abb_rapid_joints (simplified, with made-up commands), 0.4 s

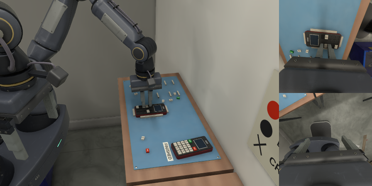R joints -15 -2 21 114 -16 80 41, 284 -120 218, 0 0 -100, 0 -100 0, 110. L joints 14 29 14 103 -36 51 -52, 463 254 31, 3 1 -100, -96 -29 -3, 15. Torso joints 523. Base. Camera 559 -406 533, -15 81 -56, 99 17 -3
T_ROB_R: MoveAbsJ [-15.5,-1.8,20.8,114.0,-15.7,80.2,40.6], v10, fine, tool0;
T_ROB_R: g_MoveTo 110.0;
T_ROB_L: MoveAbsJ [13.9,29.2,14.1,103.1,-35.6,51.5,-52.1], v10, fine, tool0;
T_ROB_L: g_MoveTo 14.6;
Set_torso [523.3];
Set_base [0.0,0.0,0.0];

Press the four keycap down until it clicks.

T_ROB_R: MoveAbsJ [-15.5,-1.5,20.8,113.7,-15.7,80.4,40.6], v10, fine, tool0;
T_ROB_L: MoveAbsJ [14.1,31.6,13.0,103.7,-37.1,48.7,-51.1], v30, fine, tool0;
T_ROB_L: g_MoveTo 14.2;
Set_torso [522.2];
Set_base [-0.1,0.0,0.0];
